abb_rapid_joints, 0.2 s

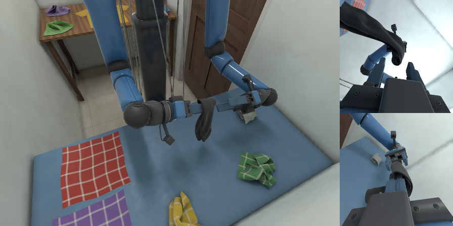R joints -1 3 106 76 -92 -128, 452 10 1013, 2 97 -24, 56 19 81, 5. L joints 16 5 82 101 -105 25, 452 104 992, 3 -98 20, 43 19 88, 52. Torso joints 699. Base. Camera 736 -228 1444, -56 23 -79, 36 93 2
T_ROB_R: MoveAbsJ [-1.4,2.6,105.8,75.8,-91.8,-127.9], vmax, fine, tool0;
T_ROB_R: g_MoveTo 4.6;
T_ROB_L: MoveAbsJ [16.3,4.5,82.0,100.9,-104.9,25.3], vmax, fine, tool0;
T_ROB_L: g_MoveTo 51.9;
Set_torso [699.4];
Set_base [0.0,0.0,0.0];

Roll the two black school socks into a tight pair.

T_ROB_R: MoveAbsJ [-1.3,2.6,105.7,75.8,-92.1,-134.3], vmax, fine, tool0;
T_ROB_R: g_MoveTo 1.5;
T_ROB_L: MoveAbsJ [15.3,6.3,78.0,102.6,-106.7,23.1], vmax, fine, tool0;
T_ROB_L: g_MoveTo 52.4;
